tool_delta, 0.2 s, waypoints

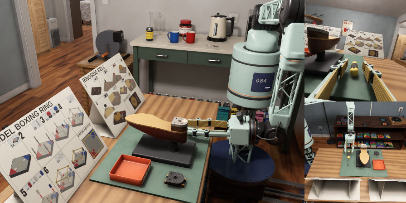R 181 635 1059, -95 12 30, 30 0 95, 61. Base. Camera 1505, 0 43 90, 100 -1 0

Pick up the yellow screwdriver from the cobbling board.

R486499509501504500500 B500500500
